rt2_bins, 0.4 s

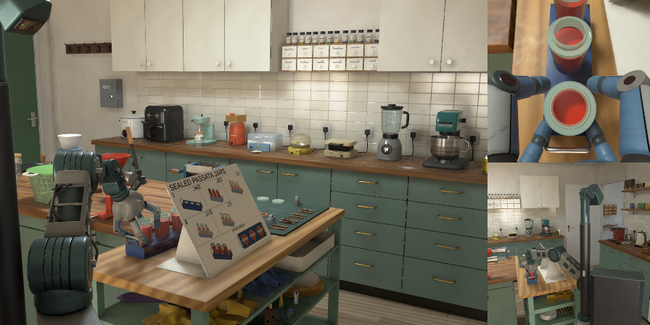R 300 722 82, 46 32 -83, -7 -92 -39, 71, tips 0 -45 157, 45 0 157, 0 45 157, -45 0 157. Base. Camera 25 -865 578, 36 92 -17, 93 -37 1

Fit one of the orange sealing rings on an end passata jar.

0 128 127 140 128 128 128 136 128 128 128 127 128 128 128 127 128 128 128 128 128 128 128
